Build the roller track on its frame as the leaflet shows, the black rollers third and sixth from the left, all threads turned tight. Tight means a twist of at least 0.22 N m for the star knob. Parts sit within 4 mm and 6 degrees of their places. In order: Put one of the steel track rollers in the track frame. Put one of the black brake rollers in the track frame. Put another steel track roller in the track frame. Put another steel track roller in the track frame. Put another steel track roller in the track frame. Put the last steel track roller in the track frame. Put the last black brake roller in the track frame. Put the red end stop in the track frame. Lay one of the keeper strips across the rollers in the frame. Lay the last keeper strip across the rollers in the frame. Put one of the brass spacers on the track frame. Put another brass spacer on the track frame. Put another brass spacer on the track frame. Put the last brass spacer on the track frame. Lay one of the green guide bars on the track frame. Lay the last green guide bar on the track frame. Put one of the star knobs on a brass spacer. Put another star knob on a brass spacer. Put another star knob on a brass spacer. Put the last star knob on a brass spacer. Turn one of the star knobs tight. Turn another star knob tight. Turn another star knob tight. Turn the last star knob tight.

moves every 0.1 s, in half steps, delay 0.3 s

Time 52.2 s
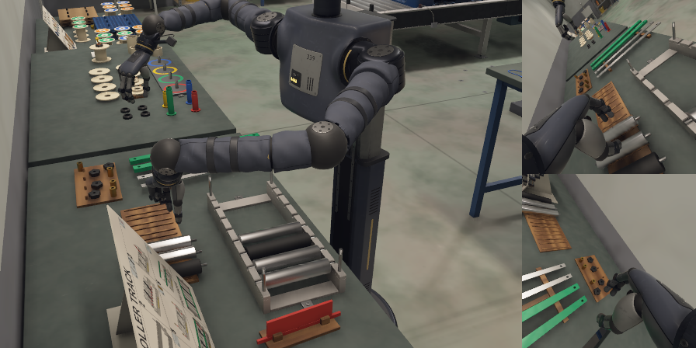C529 R407648651500600500435500424041t515518625i524575626m506575626r491540566l479539560e477596727 L449670518502600497533497406043t515482624i524424626m507424625r490460566l478461559e534615489

L490560502
L501534498
hold
L501502498
hold
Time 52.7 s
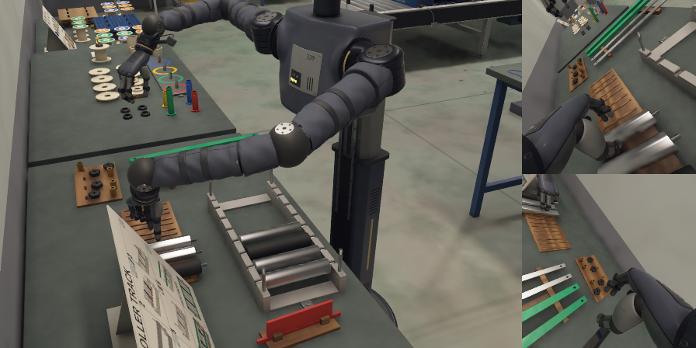C529 R407648651500600500435500424041t515518625i524575626m506575626r491540566l479539560e477596727 L438687522504600492533491406043t515482624i524424626m506424625r490460566l478461559e518622505

L501504498
L501520496500502500500
L502538494500504500500
L501546498500504500500
L500542500
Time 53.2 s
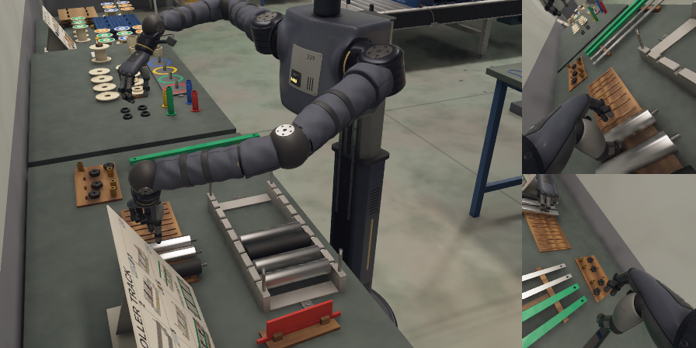C529 R407648651500600500435500424041t515518625i524575626m506575626r491540566l479539560e477596727 L438689522503600492533491406043t515482624i524424626m506424625r490460566l478461559e518623505

L500526500
hold
hold
L501500498
Lt500496500i500505500m500504500
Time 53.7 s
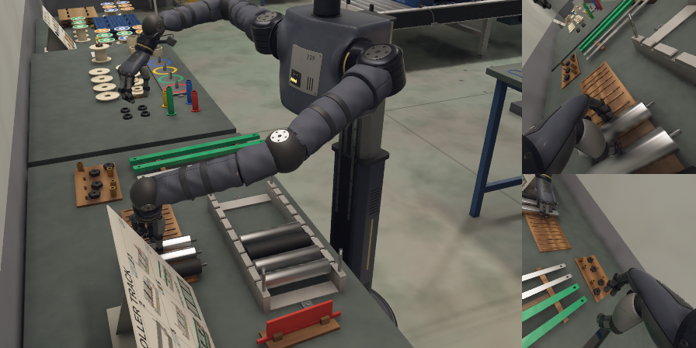C529 R407648651500600500435500424041t515518625i524575626m506575626r491540566l479539560e477596727 L438698522503600492531491405043t515482624i524424626m506424625r490460566l478461559e516627509

Lt500495500i500506500m500505500
Lt500495500i500506500m500505500
Lt500495500i500506500m500505500
Lt500501500i500501500m500505500
Lt500497499i499503499m500501499
Lt500492498i499504499m500502499r500500498l501499499
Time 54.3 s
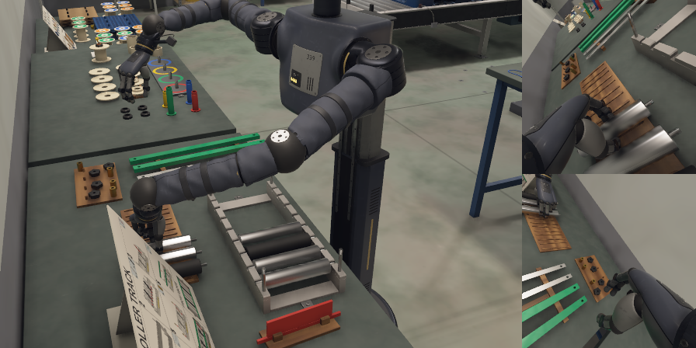C529 R407648651500600500435500424041t515518625i524575626m506575626r491540566l479539560e477596727 L438698522503600491531491405033t515478625i524430626m506429625r490460566l478461559e516628509

Lt501487498i499505499m500502499r500500497l501499497
L500494500t501489498m500504499e498490496
L500472500i499506499r500500497l501500497
L500440500m499505498r500500497l500500498
L504400501l500500498
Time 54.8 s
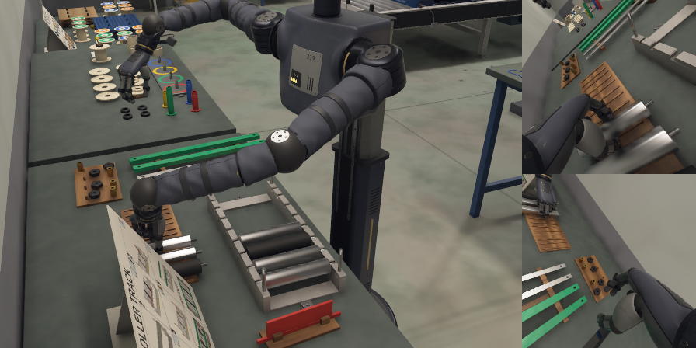C529 R407648651500600500435500424041t515518625i524575626m506575626r491540566l479539560e477596727 L438698522503600491531491405032t515477624i524430626m507430625r490459564l479460557e516628509

L516376503r500500497l500500498e524440452
L546388511e550444437
L578416520t500490498m500504499r500499497l500499498e576456428
L608452528501498498500e594478429
L627480534e608490435
